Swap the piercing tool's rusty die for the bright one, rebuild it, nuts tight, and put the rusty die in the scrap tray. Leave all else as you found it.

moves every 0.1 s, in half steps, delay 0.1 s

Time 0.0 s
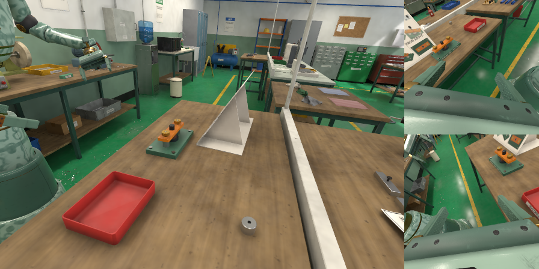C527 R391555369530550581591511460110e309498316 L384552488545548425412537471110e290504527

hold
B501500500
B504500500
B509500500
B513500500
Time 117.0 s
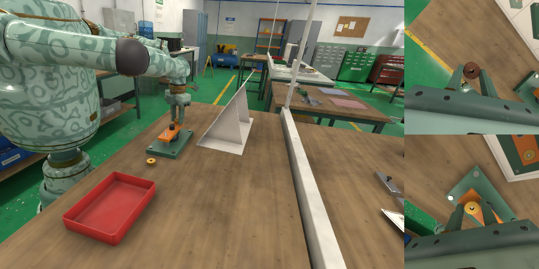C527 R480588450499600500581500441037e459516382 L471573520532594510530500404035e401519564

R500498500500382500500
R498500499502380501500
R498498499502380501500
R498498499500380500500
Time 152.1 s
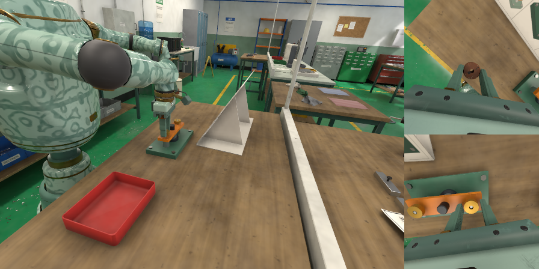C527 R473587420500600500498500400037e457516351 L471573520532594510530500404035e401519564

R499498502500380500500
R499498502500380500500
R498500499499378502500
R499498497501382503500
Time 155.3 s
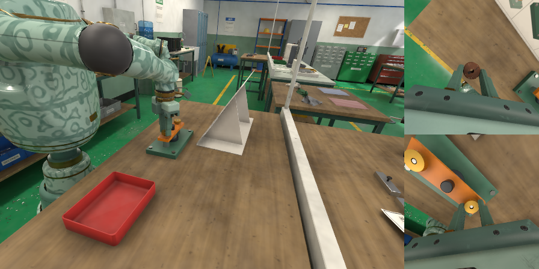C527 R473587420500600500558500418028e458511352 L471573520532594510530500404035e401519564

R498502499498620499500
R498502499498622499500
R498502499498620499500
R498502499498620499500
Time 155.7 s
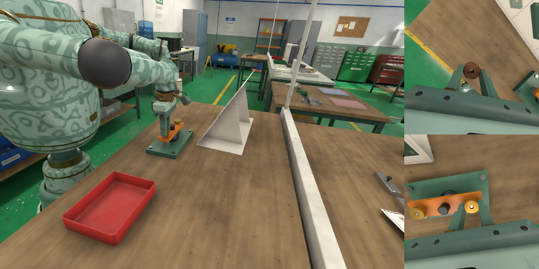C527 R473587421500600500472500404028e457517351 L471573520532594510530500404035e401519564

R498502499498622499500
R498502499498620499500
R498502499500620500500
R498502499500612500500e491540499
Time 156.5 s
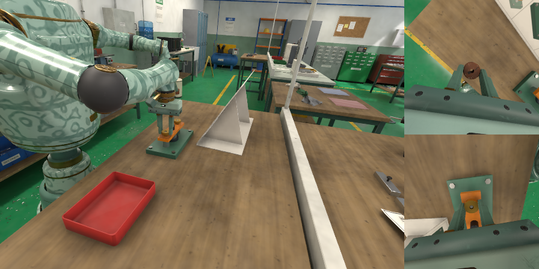C527 R473587421500600500401500513037e455528350 L471573520532594510530500404035e401519564

R500498500502384501500
R500498500502378501500
R500498500500380500500
R500498500500382500500
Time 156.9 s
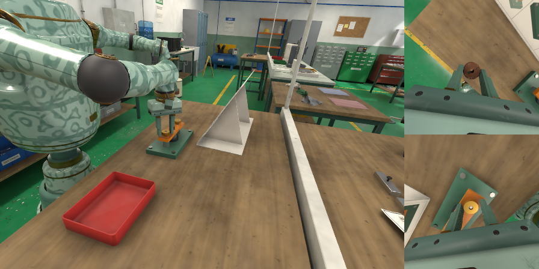C527 R473587420500600500421500438037e456522350 L471573520532594510530500404035e401519564

R500498500501382503500
R498498499501380503500
R498498499502380501500
R500498500502382501500
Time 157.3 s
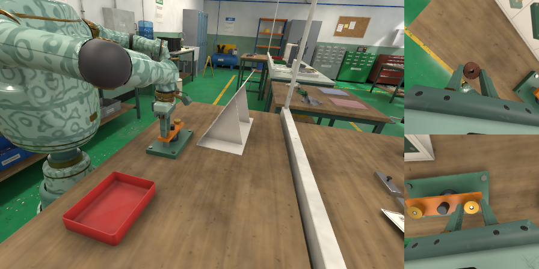C527 R473587420500600500499500400037e457516351 L471573520532594510530500404035e401519564

R500498500500380500500
R500498500500380500500
R498498499502380501500
R498498499502380501500
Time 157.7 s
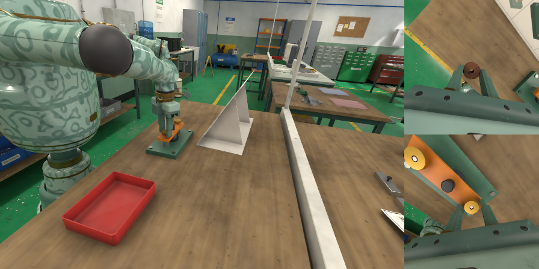C527 R473587420500600500577500436037e458510353 L471573520532594510530500404035e401519564

R500498500502380501500
R499500502499380502500
R500500500500378500500
R498498499502380501500
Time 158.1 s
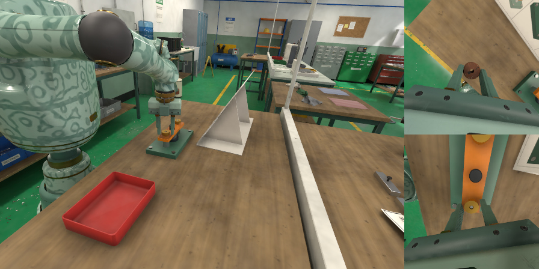C527 R473587421500600500598500521037e458505355 L471573520532594510530500404035e401519564

R498498499502380501500
R498498499499380502500
R500498500499380502500
R500500500500380500500
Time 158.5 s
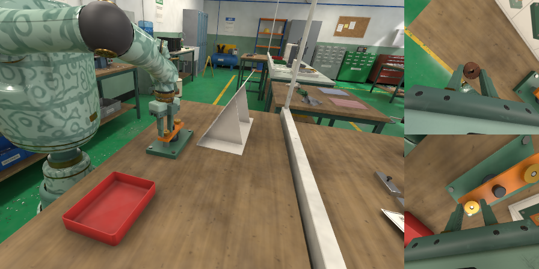C527 R473587420500600500545500590037e458501356 L471573520532594510530500404035e401519564

R500498500502380501500
R498498499500388500500
R498498499500430500500
R498500499500472500500
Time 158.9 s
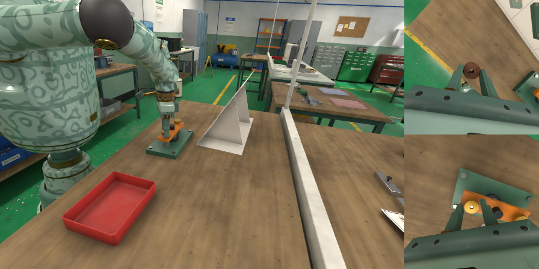C527 R473587420500600500460500592037e458498358 L471573520532594510530500404035e401519564

R500500500
hold
R497498501500510500482
R497498501500550500500
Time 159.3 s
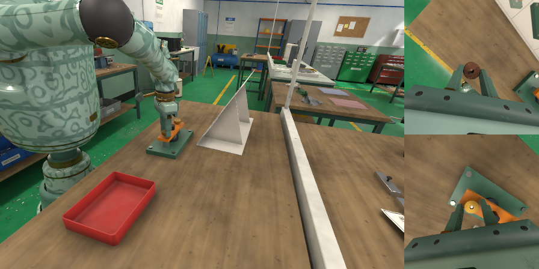C527 R473587420500600500449500586037e458498358 L471573520532594510530500404035e401519564

R498500499500594500500
R498500499500616500500
R498500499498622499500
R498500499498620499500
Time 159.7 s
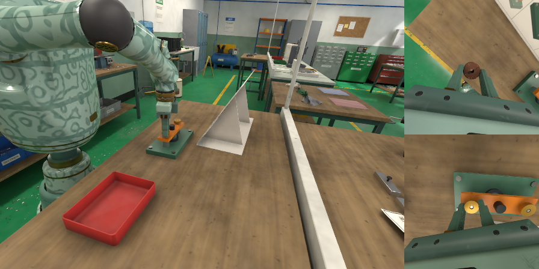C527 R473587420500600500506500600028e458500357 L471573520532594510530500404035e401519564

R498500499500620500500
R498500499500622500500
R498500499500618500500
R497500501498620499500
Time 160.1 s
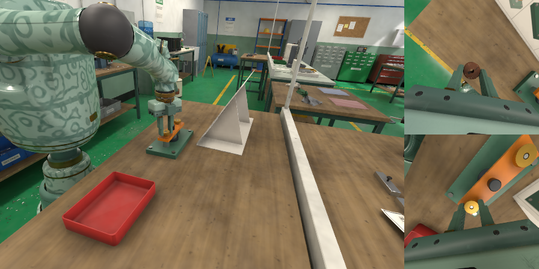C527 R473587420500600500582500558028e458503355 L471573520532594510530500404035e401519564

R497500501498620499500
R498500499500620500500
R498500499501620498500
R498500499499620497500
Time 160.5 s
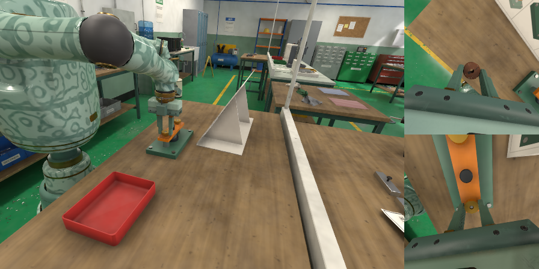C527 R473587420500600500596500472028e458507354 L471573520532594510530500404035e401519564

R498500499498620499500
R498500499498620499500
R498500499498620499500
R498502499499622497500
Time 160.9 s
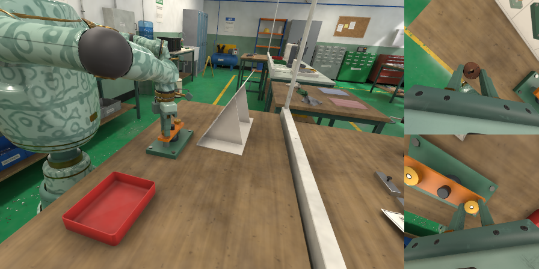C527 R473587420499600500539500408028e458512352 L471573520532594510530500404035e401519564

R498502499499622497500
R498502499498618499500
R498502499500620500500
R498502499500620500500
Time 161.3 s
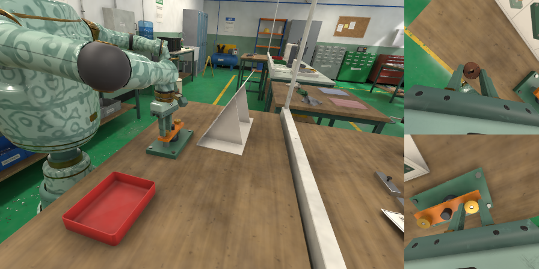C527 R473587421500600500452500413028e457518351 L471573520532594510530500404035e401519564

R498502499500620500500
R498502499500622500500
R497502498500612500500
R497502498500572500500
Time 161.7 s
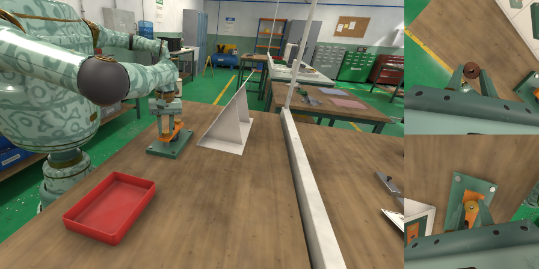C527 R473587421500600500401500483028e456525350 L471573520532594510530500404035e401519564

R497502498499518502510
R498502499499456502509
R498502499500410500500
R497498501502390501500
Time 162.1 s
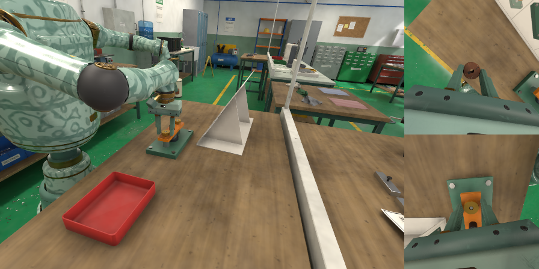C527 R473588420500600500400500501038e455527350 L471573520532594510530500404035e401519564

R497498501501386503500
R500498500500386500500
R500498500500388500500
R498498499502388501500
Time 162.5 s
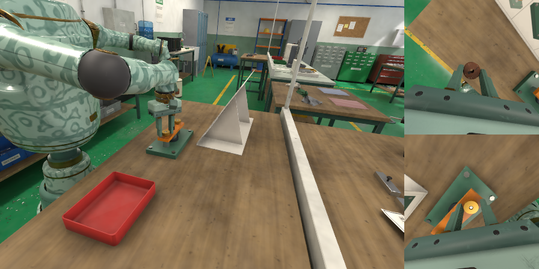C527 R473588421500600500432500427037e457520351 L471573520532594510530500404035e401519564

R500498500502386501500
R500498500500386500500
R500498500500388500500
R498498499502386501500
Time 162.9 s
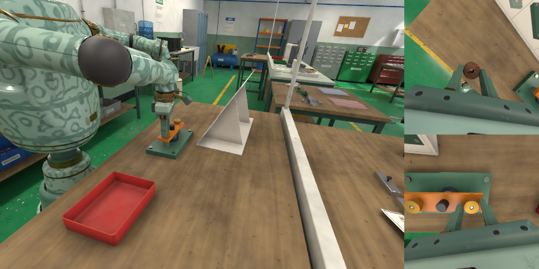C527 R473588421500600500509500400037e457514352 L471573520532594510530500404035e401519564

R498498499501388503500
R498500499499388502500
R500498500500388500500
R500498500502388501500
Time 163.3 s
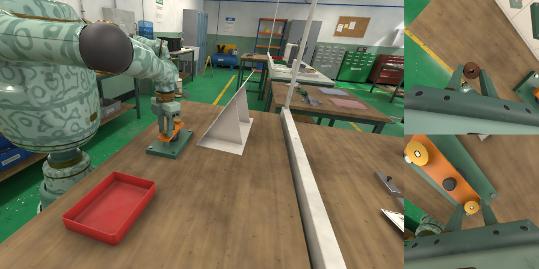C527 R473588420500600500581500442037e458509353 L471573520532594510530500404035e401519564

R498498499502388501500
R500498500502388501500
R500498500500386500500
R500500500500388500500
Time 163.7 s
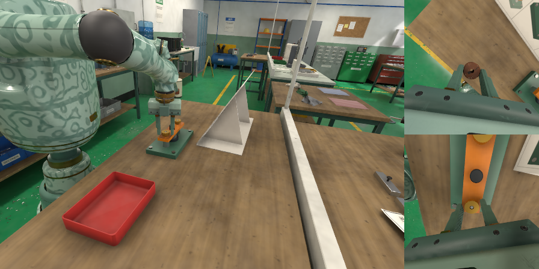C527 R473587421500600500598500521037e458505355 L471573520532594510530500404035e401519564

R498500499499386502500
R498498499499386502500
R500498500502386501500
R500498500502388501500
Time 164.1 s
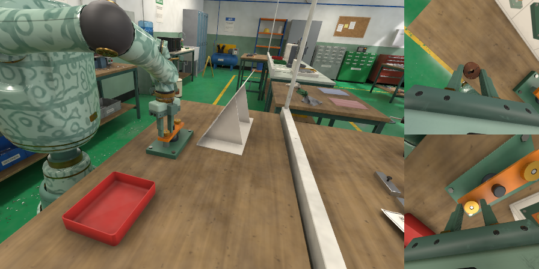C527 R473588420500600499548500587037e458501357 L471573520532594510530500404035e401519564

R498498499500396500500
R498500499500436500500
R499500502499486502481
R500498500500544500500
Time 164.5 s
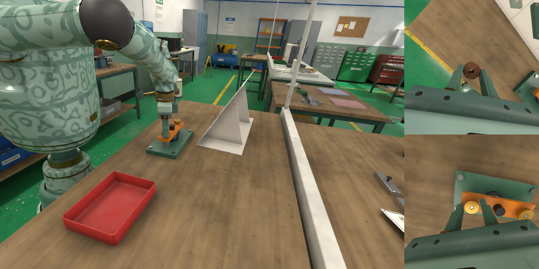C527 R473588420500600500481500598037e458498357 L471573520532594510530500404035e401519564

R498498499500588500500
R498498499500608500500
R498498499500612500500
R498498499498614499500
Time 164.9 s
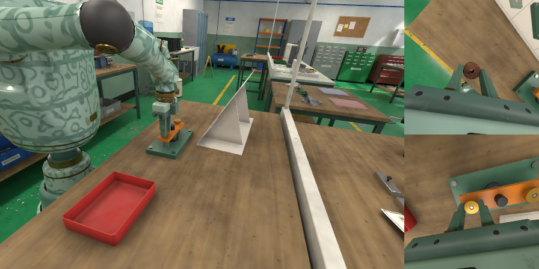C527 R473588420500600500534500594028e458500357 L471573520532594510530500404035e401519564

R498498499498614499500
R498498499498614499500
R498498499499614497500
R498498499499612497500
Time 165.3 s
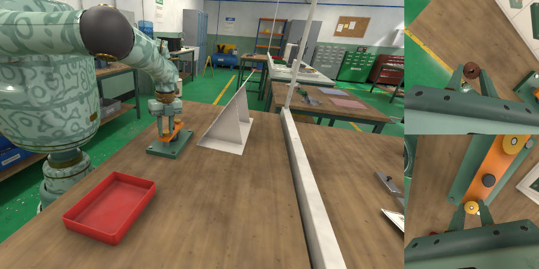C527 R473588420500600500593500537028e458504355 L471573520532594510530500404035e401519564

R498500499501612498500
R498500499501612498500
R498500499498614499500
R498500499498612499500
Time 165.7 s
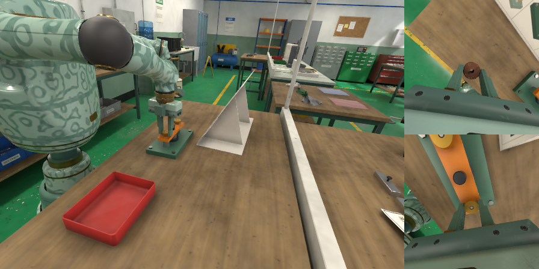C527 R473588420500600500590500455028e458508353 L471573520532594510530500404035e401519564

R498500499498612499500
R498500499498612499500
R498500499498612499500
R498500499498614499500
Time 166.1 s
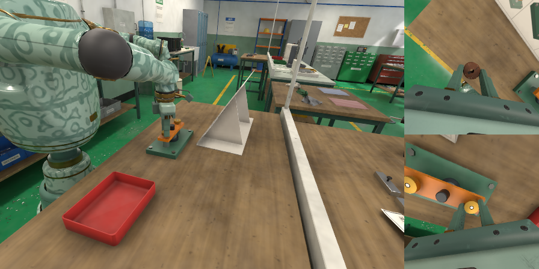C527 R473588421500600500527501404028e458513352 L471573520532594510530500404035e401519564

R498500499498612499500
R498500499498614499500
R498500499498612499500
R498500499498614499500
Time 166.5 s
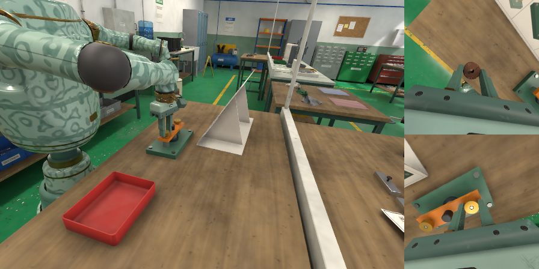C527 R473588421500600500445500416028e457519351 L471573520532594510530500404035e401519564

R497500501500614500500
R497500501500616500500
R497500498498606499500
R497502498497570501500
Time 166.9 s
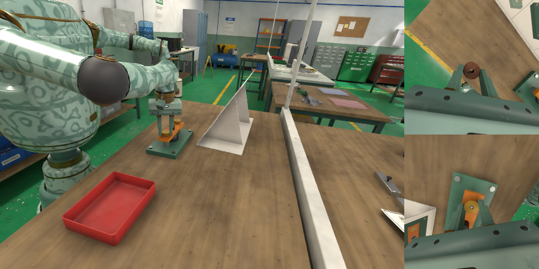C527 R473587421500600501401500484029e456525350 L471573520532594510530500404035e401519564

R496502500499526502500
R497500501
hold
R497500501500504500500
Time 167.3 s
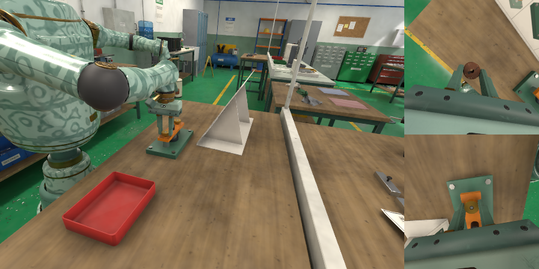C527 R473587420500600500401500516028e455527350 L471573520532594510530500404035e401519564

R497500501500532500500
R497500501500556500500
R497500498500546500500
hold
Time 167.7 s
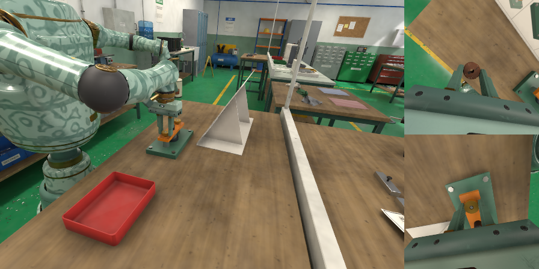C527 R473588421500600500405500530029e455529350 L471573520532594510530500404035e401519564

hold
hold
R498498499500500500500
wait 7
R498498499500500500517
hold
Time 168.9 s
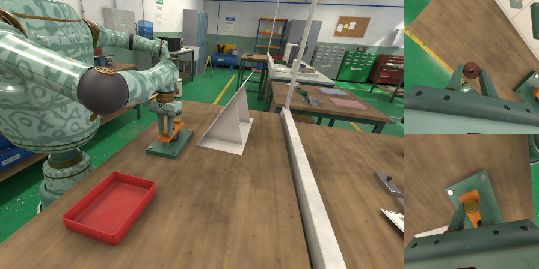C527 R473587420500600500410500543029e455529350 L471573520532594510530500404035e401519564

hold
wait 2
R498494499
R497484498 L499498497
R498470487500496500500 L498498487500502500500
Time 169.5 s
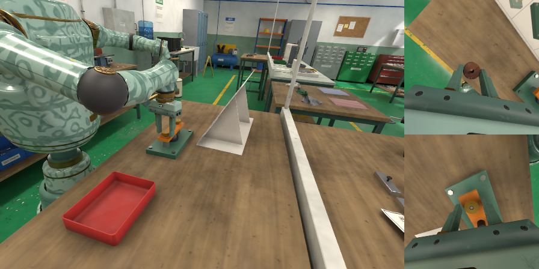C527 R473587420500600500410500543046e455529350 L471573520532594510530500404035e401519564

R498460473499486497500 L497496475500506500500
R497454451498474496500 L494494455501512503500
R495452430496464495500 L495494434501516503500
R496460414494456494500 L496494414501520503500
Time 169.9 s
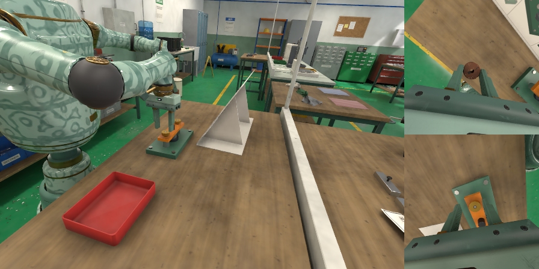C527 R473579414502600499406502533046e454523344 L470572514532594509525501403035e405520563

R494470401492450493504 L493494398501524503500
R494482394491448495500 L492492393500524504500
R493490391490448494500 L490494392498526503500
R492492388490448494500 L491494390499528502500
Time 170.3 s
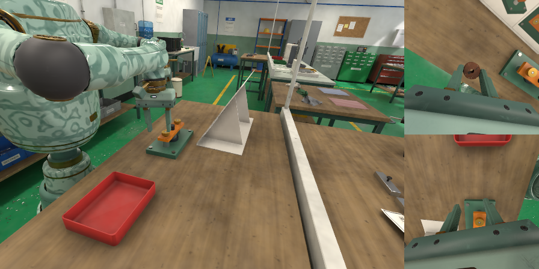C527 R472573394509600496400508498050e446515327 L470571494530595504509501400035e419523555

R491494390489450496504 L492494393499526502500
R491494390486448496500 L493494391499526502500
R493494391486448496500 L491496390499526502500
R493494391486450496500 L492496393499526502500
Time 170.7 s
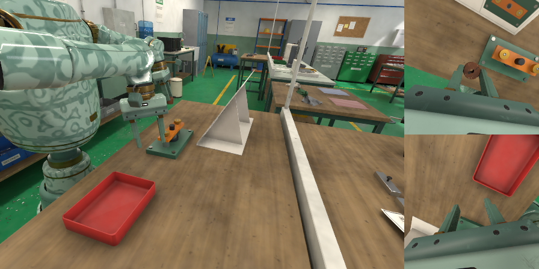C527 R472571370516599493409511459054e431510309 L469571470529596497489501401035e435525541

R493494391484450495504 L492496393497526501500
R492494393484450495500 L491496394498526499500
R493492395483452497500 L491496394498526499500
R493494407485458498500 L491496394497526498500
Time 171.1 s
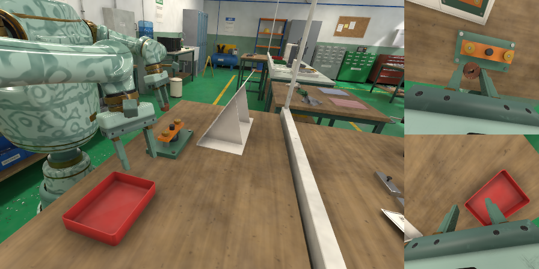C527 R471570347523597489432508427058e411509298 L468570446527596492470500405035e446526522

R495496422487464499500 L493498395497526498500
R497496447489474498500 L492500397497526498500e512522414
R497496466494484499500 L491502399497526498500
L491510402497526498500
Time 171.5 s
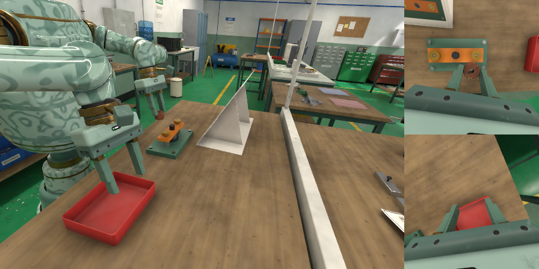C527 R470569330528595487454501411058e397510293 L467571423525596486452500412035e451528503

L493522407496526495500
L495536415496526495500
L494546424496526495500
L493548438496522495500
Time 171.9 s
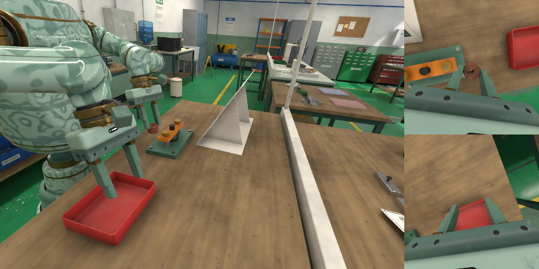C527 R470569328528595487456500410058e396510293 L466575403524595480436500423035e450534486

L496544453497516498500
L497532470497512498500
L499520486
L500510496498504499500
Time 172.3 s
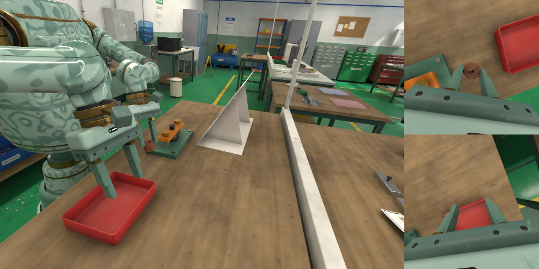C527 R470569328528595487456500410058e396510293 L465585392522594475426500432035e447541477

hold
hold
hold
hold
R498498499
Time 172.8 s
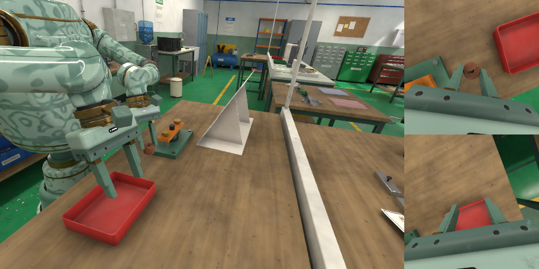C527 R470569328528595487456500410058e396510293 L465586391522594474425499434035e446542477

B499498500
B498492500
B496485500
B493478500
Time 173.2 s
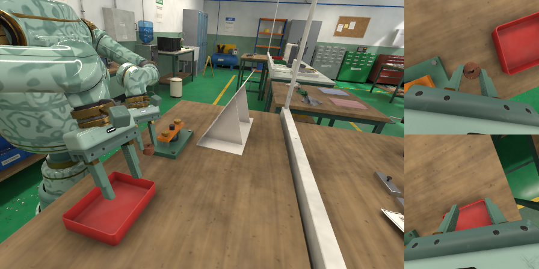C527 R470569326528595486456500410058e395510291 L464586390522594474425499434035e446542476

L498498496 B491471500
R498500499 B490467500
B489463500
B488462500
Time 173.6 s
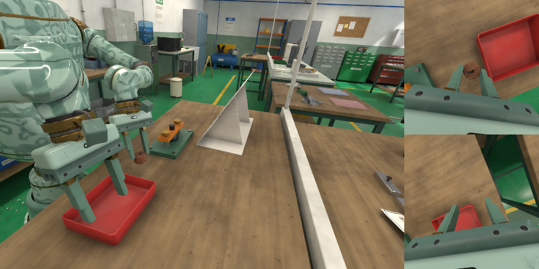C527 R467569312528595487456500410058e392510280 L461586376522594474425499434035e443542464

B488462500
B489464500
B490469500
B492473500
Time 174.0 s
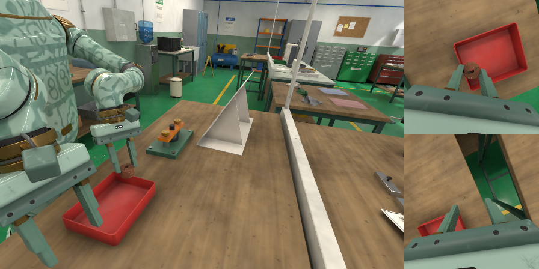C527 R462569296528595487456500410058e388510264 L457586360522594474425500434035e439542447

B494480500
B496487500
hold
hold
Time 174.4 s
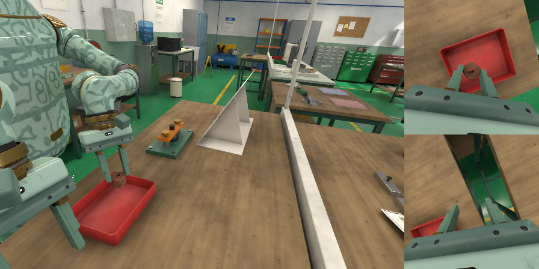C527 R460569288528595487456501410058e386510254 L455586352522594474425500434035e436542438

hold
L499506502
L498516499
L498532499
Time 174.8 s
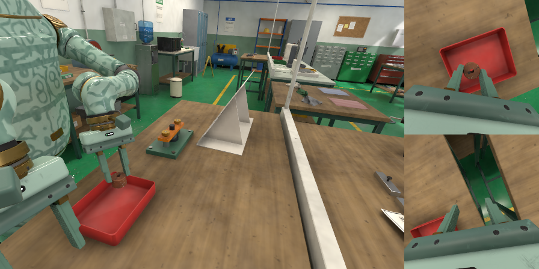C527 R460569289528595487456500410058e386510254 L455587352522594474425499434035e436542438

L500542500
L499542502
L499536502
L498526499
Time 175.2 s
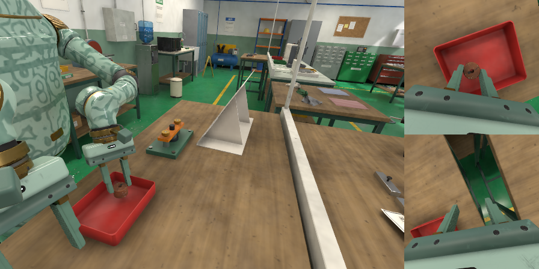C527 R460569289528595487456500410058e386510254 L455596352522594474425499434035e434546438

L499518502
L499512502
L499508502
L498502499
